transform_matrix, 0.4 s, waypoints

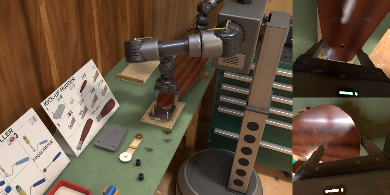R 336 -384 76, 1 37 -93, -2 -93 -37, 110. L 345 178 64, 0 2 -100, -100 1 0, 98. Base. Camera -91 1532 1124, 30 -75 -59, -93 -38 0
right matrix: 1.000 -0.019 0.010 0.336 -0.021 -0.930 0.368 -0.384 0.002 -0.368 -0.930 0.076; gripper: 0.110
left matrix: -0.013 -1.000 -0.003 0.345 -1.000 0.013 0.015 0.178 -0.015 0.003 -1.000 0.064; gripper: 0.098
base: 0.000 0.000 0.000

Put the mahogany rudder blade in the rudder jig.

right matrix: 1.000 -0.016 0.007 0.337 -0.018 -0.927 0.374 -0.380 0.000 -0.374 -0.927 0.068
left matrix: -0.015 -1.000 -0.003 0.344 -1.000 0.015 0.001 0.175 -0.001 0.003 -1.000 0.056; gripper: 0.088
base: 0.000 0.000 0.001
